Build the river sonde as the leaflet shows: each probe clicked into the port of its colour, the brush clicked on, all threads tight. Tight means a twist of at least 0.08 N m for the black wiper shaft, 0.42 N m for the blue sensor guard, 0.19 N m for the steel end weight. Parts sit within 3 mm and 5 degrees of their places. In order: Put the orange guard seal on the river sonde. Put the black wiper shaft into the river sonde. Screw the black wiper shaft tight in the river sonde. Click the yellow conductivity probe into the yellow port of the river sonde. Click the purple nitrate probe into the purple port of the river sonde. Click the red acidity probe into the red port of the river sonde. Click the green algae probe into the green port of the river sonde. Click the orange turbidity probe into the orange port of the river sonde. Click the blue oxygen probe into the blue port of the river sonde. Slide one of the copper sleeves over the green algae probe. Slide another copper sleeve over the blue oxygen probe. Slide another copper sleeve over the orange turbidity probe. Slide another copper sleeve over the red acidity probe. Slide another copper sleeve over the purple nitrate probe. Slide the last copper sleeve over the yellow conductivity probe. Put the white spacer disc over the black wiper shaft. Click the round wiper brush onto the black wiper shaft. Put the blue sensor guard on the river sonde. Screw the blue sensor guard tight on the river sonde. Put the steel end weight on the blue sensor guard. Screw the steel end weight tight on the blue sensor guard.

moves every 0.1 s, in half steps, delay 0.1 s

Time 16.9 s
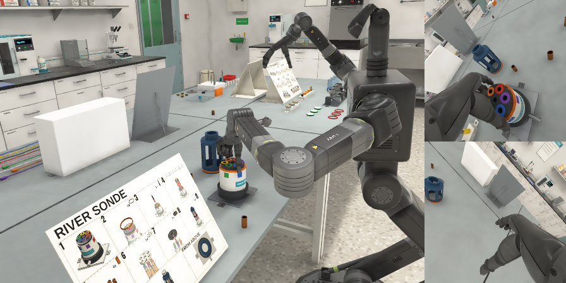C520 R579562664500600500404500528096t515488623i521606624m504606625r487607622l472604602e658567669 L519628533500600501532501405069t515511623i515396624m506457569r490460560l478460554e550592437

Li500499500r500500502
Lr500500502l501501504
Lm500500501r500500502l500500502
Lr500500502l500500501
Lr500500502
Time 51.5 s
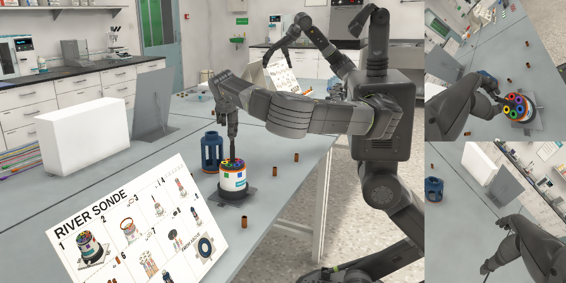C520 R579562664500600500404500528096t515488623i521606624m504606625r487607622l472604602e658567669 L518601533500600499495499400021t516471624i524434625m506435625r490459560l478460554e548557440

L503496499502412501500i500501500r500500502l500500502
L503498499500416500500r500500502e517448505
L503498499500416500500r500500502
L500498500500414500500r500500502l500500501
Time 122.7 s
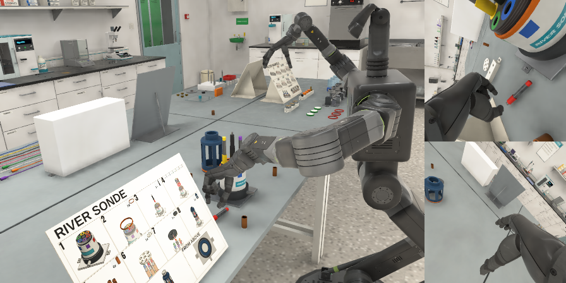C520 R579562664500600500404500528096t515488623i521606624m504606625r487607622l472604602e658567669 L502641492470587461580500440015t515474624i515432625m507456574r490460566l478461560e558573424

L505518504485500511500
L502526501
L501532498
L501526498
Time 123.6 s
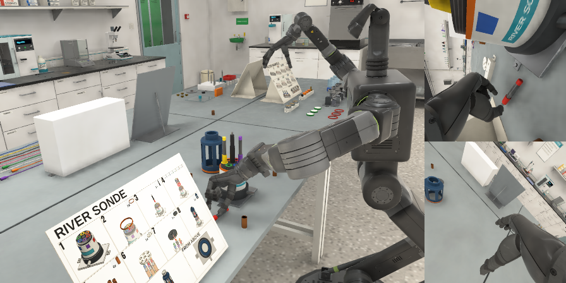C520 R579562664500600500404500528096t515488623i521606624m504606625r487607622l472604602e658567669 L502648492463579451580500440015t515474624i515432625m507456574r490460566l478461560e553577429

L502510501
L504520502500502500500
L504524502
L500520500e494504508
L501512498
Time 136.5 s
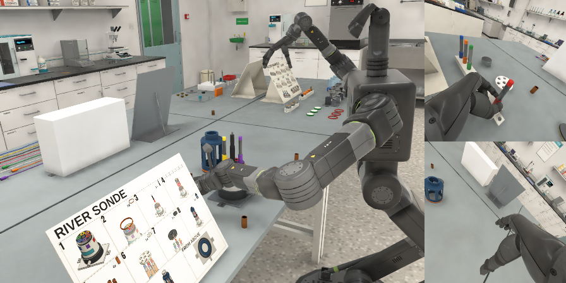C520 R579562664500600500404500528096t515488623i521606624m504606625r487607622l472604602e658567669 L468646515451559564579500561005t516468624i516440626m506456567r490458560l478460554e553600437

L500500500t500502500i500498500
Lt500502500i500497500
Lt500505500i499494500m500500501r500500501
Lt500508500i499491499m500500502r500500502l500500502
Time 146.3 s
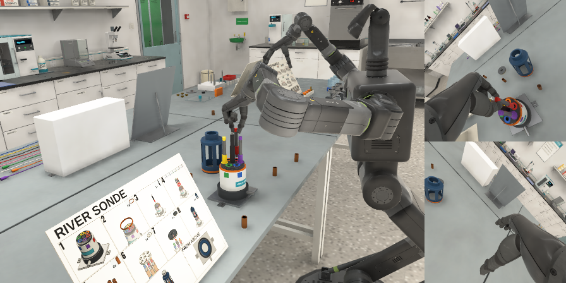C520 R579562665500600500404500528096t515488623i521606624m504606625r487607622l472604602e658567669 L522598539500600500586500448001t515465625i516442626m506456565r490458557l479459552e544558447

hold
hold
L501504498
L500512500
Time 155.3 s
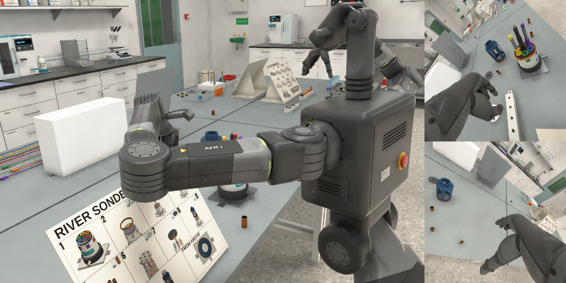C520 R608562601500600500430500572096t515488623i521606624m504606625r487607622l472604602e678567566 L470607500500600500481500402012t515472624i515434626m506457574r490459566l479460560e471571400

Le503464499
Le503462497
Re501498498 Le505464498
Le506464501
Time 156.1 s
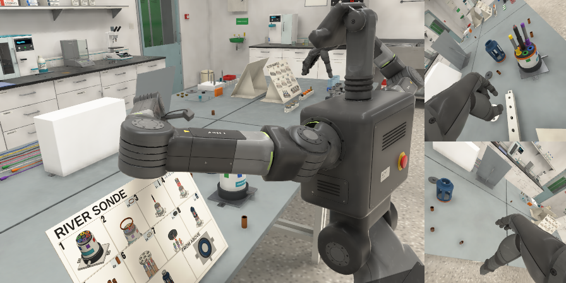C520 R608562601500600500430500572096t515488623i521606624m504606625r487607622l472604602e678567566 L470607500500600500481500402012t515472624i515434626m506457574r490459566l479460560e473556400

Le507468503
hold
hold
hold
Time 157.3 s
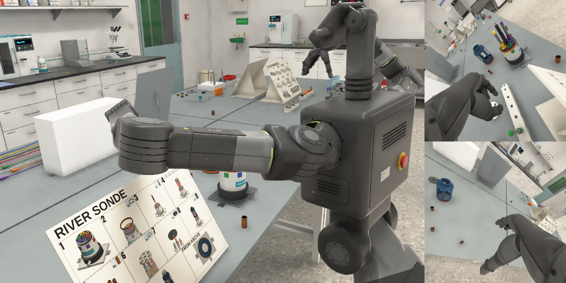C520 R608562601500600500430500572096t515488623i521606624m504606625r487607622l472604602e678567566 L457613489500600500448500415012t515472624i515434626m506457574r490459566l479460560e472559400

L457520464500538500500
L458522467500536500500
L464528472500530500500
L473536478499524502500e492506525
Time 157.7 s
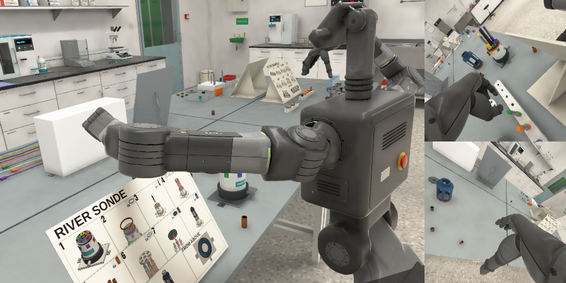C520 R608562601500600500430500572096t515488623i521606624m504606625r487607622l472604602e678567566 L449617483500600501430501429012t515472624i515434626m506457574r490459566l479460560e471562404

L485544485499514502500
L494544493
L499542497
L500532500
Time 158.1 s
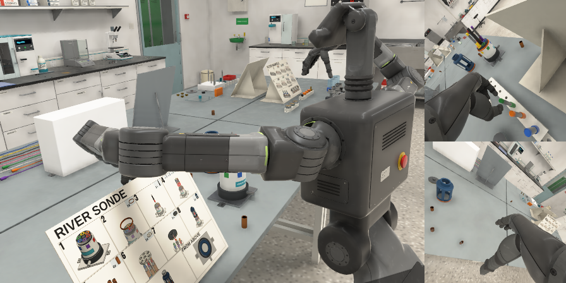C520 R608562601500600500430500572096t515488623i521606624m504606625r487607622l472604602e678567566 L445626480500600501422501437012t515472624i515434626m506457574r490459566l479460560e469564408

L500518500
L501506498
hold
hold
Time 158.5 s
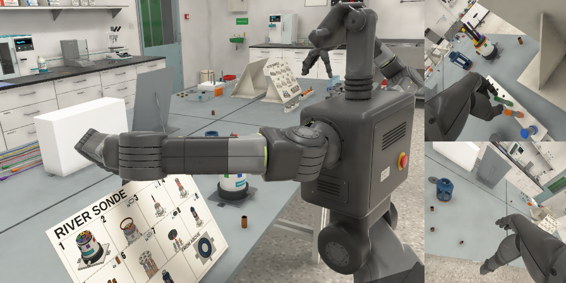C520 R608562601500600500430500572096t515488623i521606624m504606625r487607622l472604602e678567566 L445630480500600500422500437012t515472624i515434626m506457574r490459566l479460560e469566408

L500478500
L500456500
L501438498
Re501500498 L501430498e503472497
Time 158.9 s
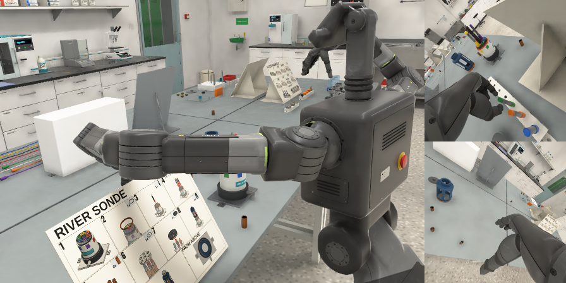C520 R607562601500600500430500572096t515488623i521606624m504606625r487607622l472604602e678567566 L445625480500600501422500437012t515472624i515434626m506457574r490459566l479460560e469565408

L501428498e504470500
L500430500e503474503
L501444498e501484503
L500460500e504484502
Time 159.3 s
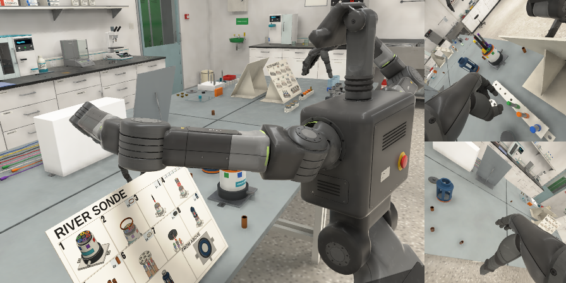C520 R608562601500600500430500572096t515488623i521606624m504606625r487607622l472604602e678567566 L445610480500600501422500437012t515472624i515434626m506457574r490459566l479460560e470560407

L501480498e502490501
Le499498502
hold
hold
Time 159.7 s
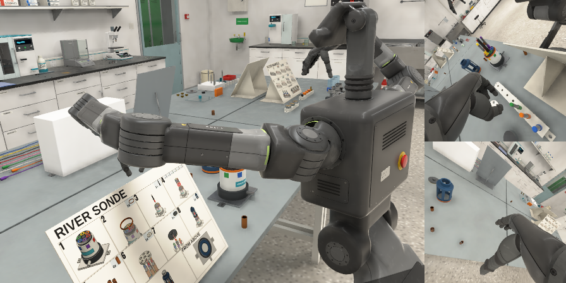C520 R608562601500600500430500572096t515488623i521606624m504606625r487607622l472604602e679567566 L445607480500600501422500437012t515472624i515434626m506457574r490459566l479460560e471558407

L501512498500514500500
L500526500500528500500
L500534500500536500500
L500534500500536500500
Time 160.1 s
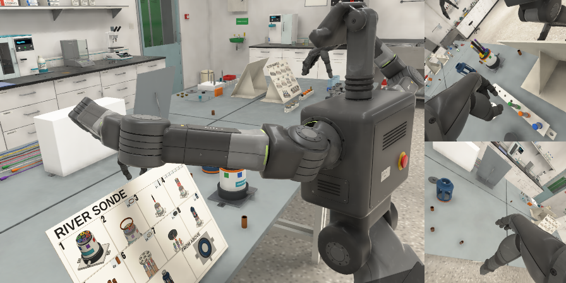C520 R608562601500600500430500572096t515488623i521606624m504606625r487607622l472604602e679567566 L445610480500600501415500447012t515472624i515434626m506457574r490459566l479460560e470559410

L503534499500536500500
L503534499500538500500
L503532499500538500500e496508540
L501534498498536499500e498508540
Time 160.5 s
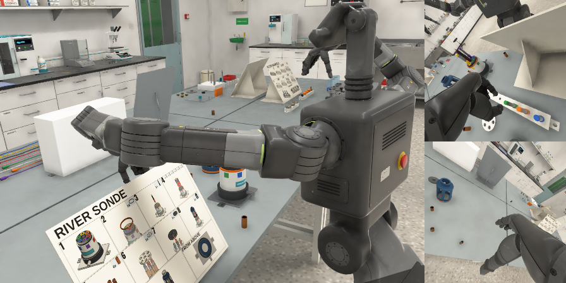C520 R608562601500600500430500572096t515488623i521606624m504606625r487607622l472604602e679567566 L445618480500600501404501472012t515472624i515434626m506457574r490459566l479460560e468562417

L500534500500530500500e499508534
L500538500499524502500e497516527
L501540498499514502500e497518516
L502538496500506500500e499516506
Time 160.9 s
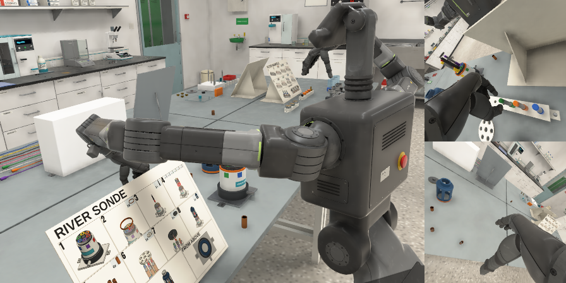C520 R608562601500600500430500572096t515488623i521606624m504606625r487607622l472604602e678567566 L445626480500600500400500492012t515472624i515434626m506457574r490459566l479460560e468564424

L501524498
L501510498
hold
L501498498
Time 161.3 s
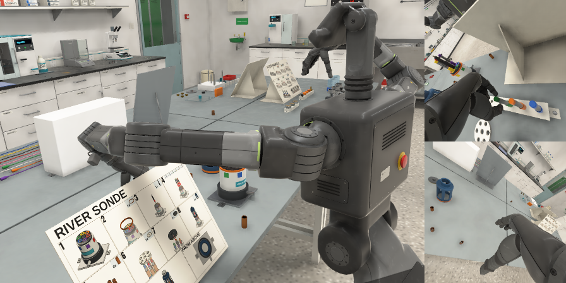C520 R607562601500600500430500572096t515488623i521606624m504606625r487607622l472604602e678567566 L445630480500600500400500493012t515472624i515434626m506457574r490459566l479460560e468567426

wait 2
Lt500497500i500503500
Lt500495500i500506500
hold
Lt500496500i501506500
Lt500496500i501506500
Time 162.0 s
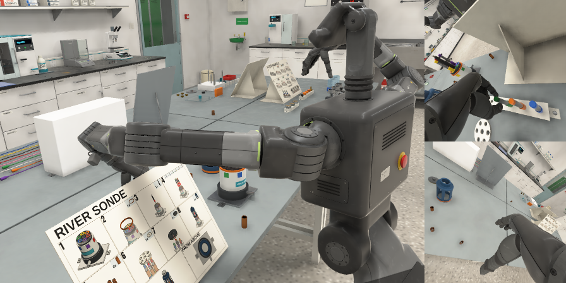C520 R608562601500600500430500572096t515488623i521606624m504606625r487607622l472604602e678567566 L445630480500600500400500493005t515468624i515439626m506457574r490459566l479460560e468567426

Lt500496500i501506500
L501496498t500499499i500503499
L501484498t501494498i501506497m500500499r500500499l500500499
L499472497t501492497i501507497m500500497r500500497l500500497
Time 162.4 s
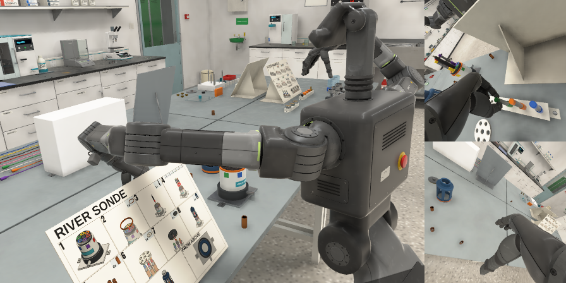C520 R608562601500600500430500572096t515488623i521606624m504606625r487607622l472604602e678567566 L445630480500600500400500493002t515467625i516442626m506457574r490459566l479460560e468567426

L499464497i501507498
L501464498m500500497r500500497
L501474498i501508498m500500497r500500497l501500498
Lm500500497l501499498
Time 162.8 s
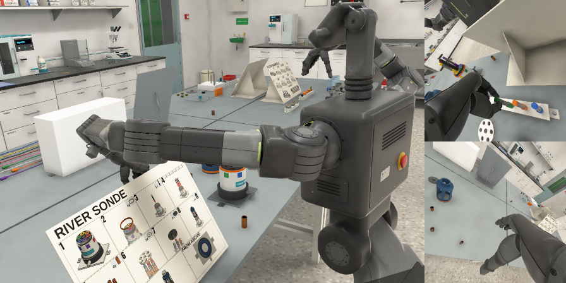C520 R608562601500600500430500572096t515488623i521606624m504606625r487607622l472604602e678567566 L445624480500600500400500493001t515466624i516443626m506456571r490459563l479460557e468565425

L501498498m500500497r500500497l500499498
Lm500500497r500500497l500500498
hold
Lm500500497r500499498l500499498
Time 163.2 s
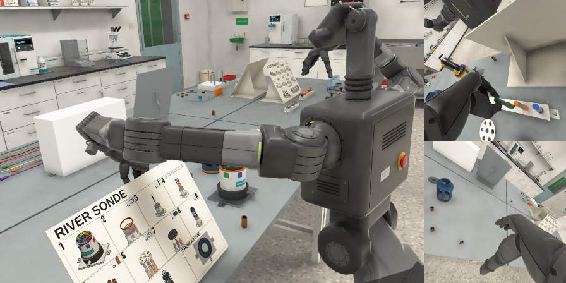C520 R607562601500600500430500572096t515488623i521606624m504606625r487607622l472604602e678567566 L445623480500600500400500493001t515466624i516443626m506456567r490459559l479460554e468564425

L503496499
L513492505500502500500
L524486515500506500500
L546478530500512500500
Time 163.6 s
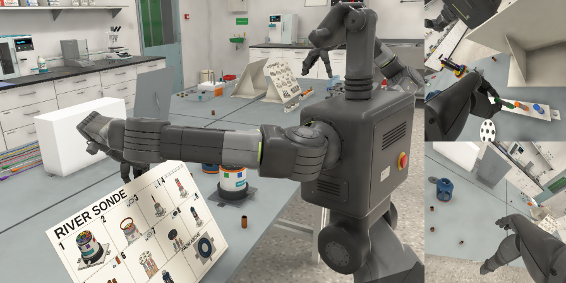C520 R607562601500600500430500572096t515488623i521606624m504606625r487607622l472604602e678567566 L446622481500600500400500494001t515466624i516443626m506456565r490459558l478459552e468564425

L564468543500516500500e504474517
L582460552501520498500
L585458556501522498500
Re498500499 L589458557499522497500e509478541
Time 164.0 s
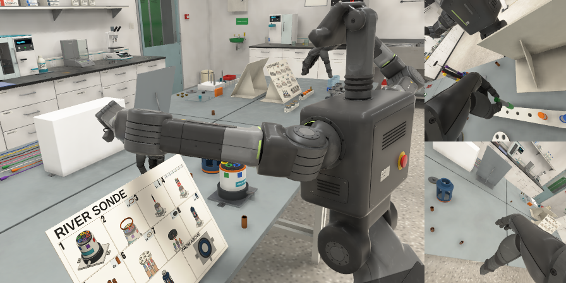C520 R607562601500600500430500572096t515488623i521606624m504606625r487607622l472604602e679567566 L458617489500600500400500504001t515466624i516443626m506456565r490458558l478459552e469560428

L589456557499522497500e511474550
L589458557501522498500e515472552
L589456557501522498500e518474555
L589456557501522498500e520480565
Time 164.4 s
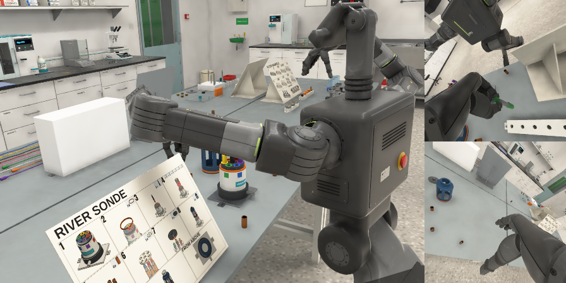C520 R608562601500600500430500572096t515488623i521606624m504606625r487607622l472604602e679567566 L477608501501600499402501521001t515466624i516443626m506456565r490458558l478459552e471555437

L589456557501522498500e525480569
L589460557501522498500e530480572
L587456556501522498500e537478577
L587458556501522498500e544476575
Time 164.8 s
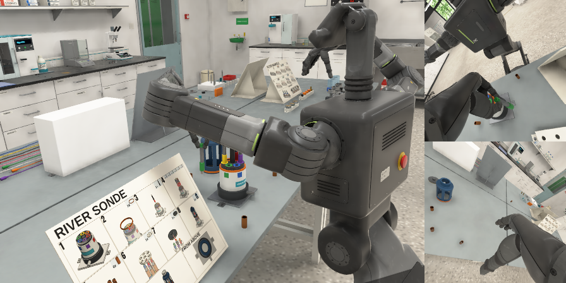C520 R608562601500600500430500572096t515488623i521606624m504606625r487607622l472604602e679567566 L495600514502600499407502536001t515466624i516443626m506456565r490458558l478459552e476550451

L582462552501520498500
L567480542501516498500
L546504526501512498500
L523524512
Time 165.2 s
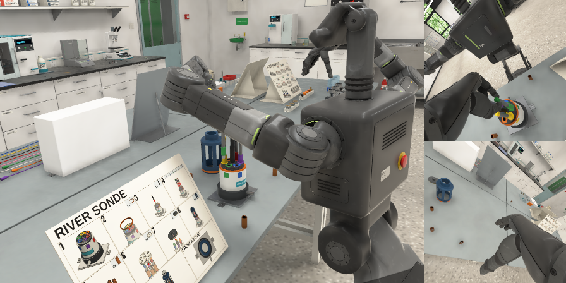C520 R608562601500600500430500572096t515488623i521606624m504606625r487607622l472604602e679567566 L513593526503600498413503550001t515466624i516443626m506456565r490458558l478459552e486547467

L507532503500502500500e505508513
L499524497e500508504
Le501502503
hold
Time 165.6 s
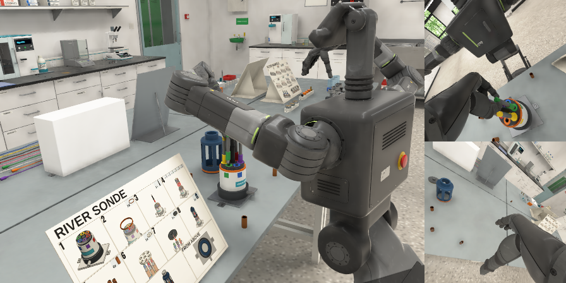C520 R607562601500600500430500572096t515488623i521606624m504606625r487607622l472604602e678567566 L515598527503600498414503551001t515466624i516443626m506456565r490458558l478459552e486549469

hold
hold
hold
hold
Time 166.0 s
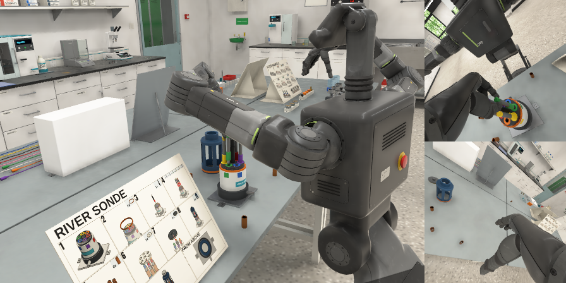C520 R608562601500600500430500572096t515488623i521606624m504606625r487607622l472604602e678567566 L515598527503600498414503551001t515466624i516443626m506456565r490458558l478459552e486549468

hold
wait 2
L502504496
L502512496
L502514496
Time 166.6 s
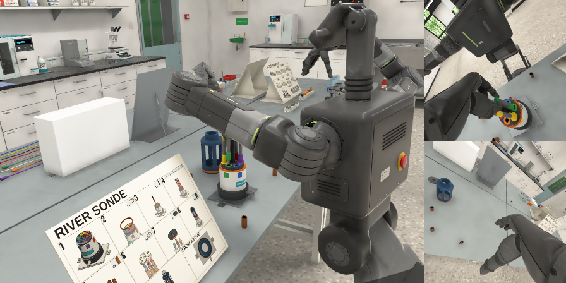C520 R608562601500600500430500572096t515488623i521606624m504606625r487607622l472604602e678567566 L515599527503600498414503551001t515466624i516443626m506456565r490458558l478459552e486549468

L501512498
L501506498
hold
Lt500494499i501508497m500499500r499499500
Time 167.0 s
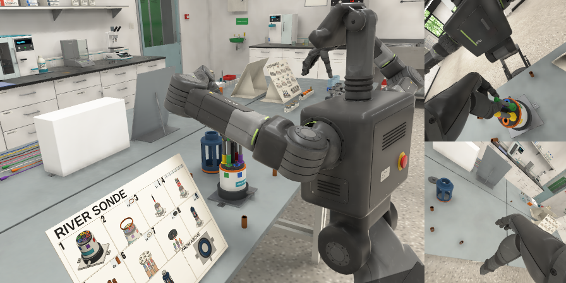C520 R608562601500600500430500572096t515488623i521606624m504606625r487607622l472604602e678567566 L516601527503600498414503551001t515466624i516443626m506456565r490458558l478459552e486551469

hold
hold
L499506497t501487496i502512495
L499510497t502479492i504520491
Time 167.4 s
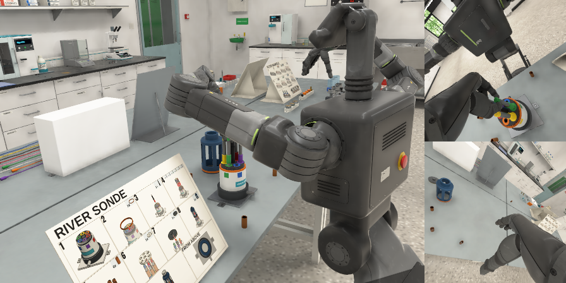C520 R608562601500600500430500572096t515488623i521606624m504606625r487607622l472604602e678567566 L516601527503600498414503551002t515466624i516444625m506455565r490458558l478459552e486551469

L497514497498500499500t503477491i504522490m500500499r500500499
L497516497r500499499l500500499
L499518497t503479492m500500498
L499520497r500499499
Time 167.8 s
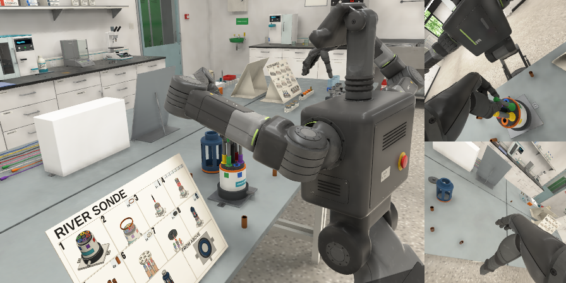C520 R608562601500600500430500572096t515488623i521606624m504606625r487607622l472604602e678567566 L515603527503600498414504551000t515465624i517444625m506455564r490458557l478459552e486552469

hold
L497510497
L499502497
L499494497
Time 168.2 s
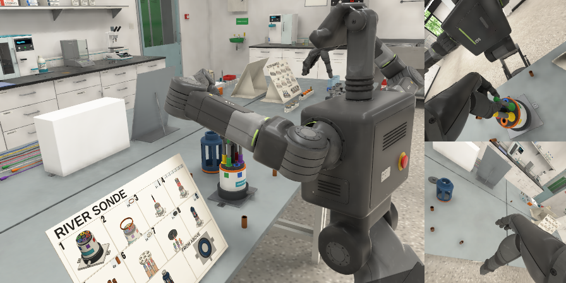C520 R608562601500600500430500572096t515488623i521606624m504606625r487607622l472604602e678567566 L516604527503600498414504551000t514465624i517444625m506455563r490457556l478459551e485552469

L499492497
Le504492502
Lt505479492
hold
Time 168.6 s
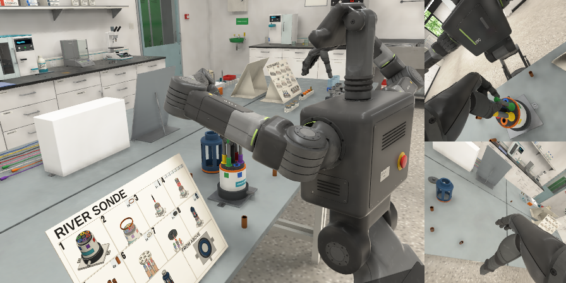C520 R607562601500600500430500572096t515488623i521606624m504606625r487607622l472604602e678567566 L515603527503600497414504551000t514465624i517444625m506455563r490457556l478459551e485552469

Lt504484494i502517493
Lt500494498i500506498
Lt499500500i500499500
Lt500501500i500499500
Lt500501500i500498500
Lt500502500i500498500
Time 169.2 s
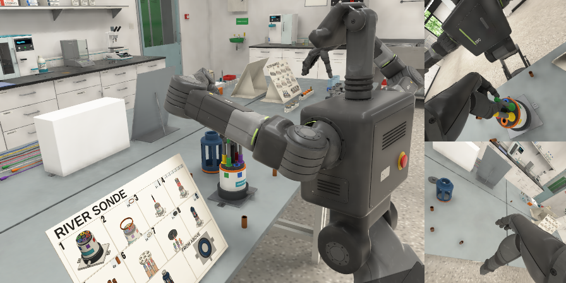C520 R608562601500600500430500572096t515488623i521606624m504606625r487607622l472604602e679567566 L515603527503600497414504551003t514467624i517442626m506455563r490457556l478459551e486551469

Lt500505500i499494500m500500502r500501501l500501501
Lt501505500i499494500r500500503l500501504
Lt501503500m500501507r500502506l500501503
Li499498500m500501504r500501503l501501506
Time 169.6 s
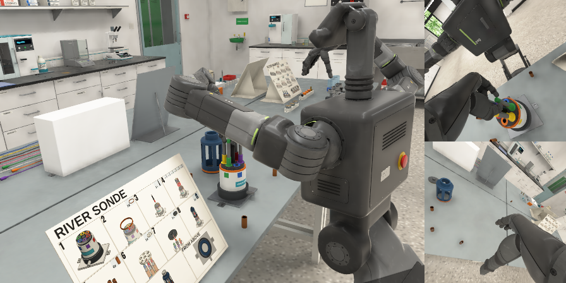C520 R608562601500600500430500572096t515488623i521606624m504606625r487607622l472604602e679567566 L515603527503600497414504551010t514471624i517437626m506455564r490458558l478459553e486551469

L499496497i499499500m500501507r500500502
L499478497m500500505r500500502l501501504
L499456497m500500505
L498438495r500500502e510468496
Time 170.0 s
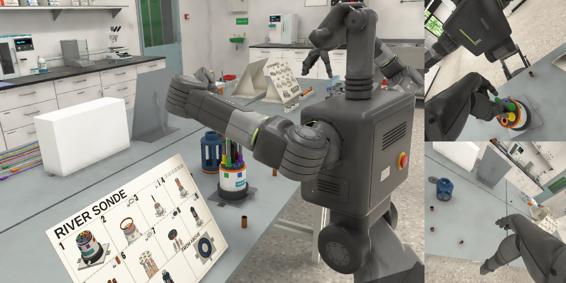C520 R608562601500600500430500572096t515488623i521606624m504606625r487607622l472604602e679567566 L515602527503600497414504551011t515472624i516435626m506457572r490458562l479461558e486551469

L491438490r500500502
L473460478502494501500
L453492463500486500500
L429514446500480500500r500501501e458506434
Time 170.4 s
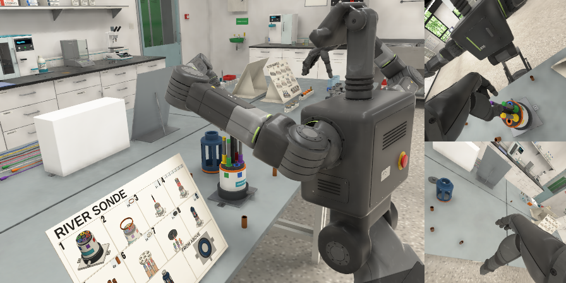C520 R608562601500600500430500572096t515488623i521606624m504606625r487607622l472604602e679567566 L513591525503600498414504550012t515472624i516435626m506456574r490459565l479461559e486546466

L420526438500478500500e458508426
L415530434501478503500r500501501e458516419
L416532432501478503500e463518423
L415532434499476502500e470518422
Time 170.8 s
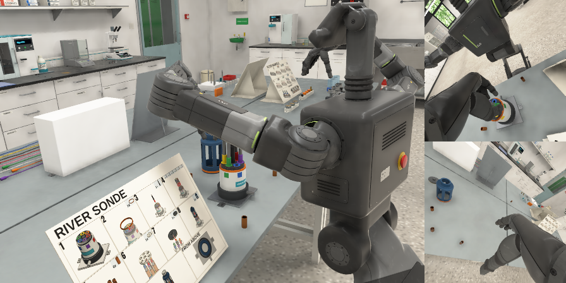C520 R607562601500600500430500572096t515488623i521606624m504606625r487607622l472604602e678567566 L497596514503600499407503537012t515472624i516435626m506456574r490460566l479461559e477548451

L413532433499476502500e476518424
L413534433499478502500e480522430
L413532433502478501500e483522432
L413534433500476500500e487524438
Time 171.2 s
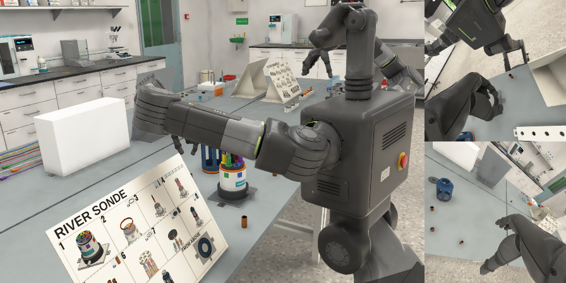C520 R608562601500600500430500572096t515488623i521606624m504606625r487607622l472604602e679567566 L480602500502600499402502521012t515472624i516435626m506456574r490460566l479461559e472552436

L413534433499476502500e490522446
L415530434499478502500e495518450
L415530434501478503500
L415532434501478503500
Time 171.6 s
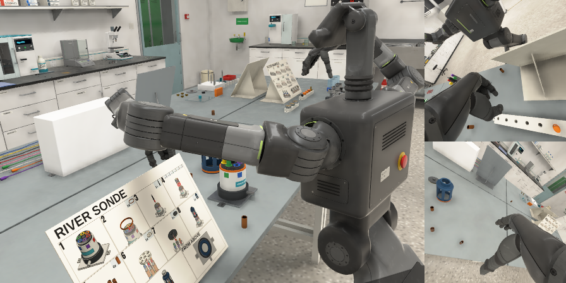C520 R608562601500600500430500572096t515488623i521606624m504606625r487607622l472604602e679567566 L462610487502600499400502504012t515472624i516435626m506456574r490460566l479461559e469557424

L416536436499478502500
L427538443499480502500e498518484
L443542456499484502500
L465546474
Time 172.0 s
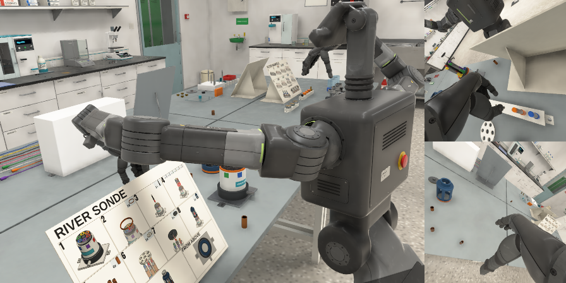C520 R607562601500600500430500572096t515488623i521606624m504606625r487607622l472604602e679567565 L445617474501600500401501488012t515472624i516435626m506456574r490460566l479461559e468562419

L487548490
L499544497
L501536498
L501520498
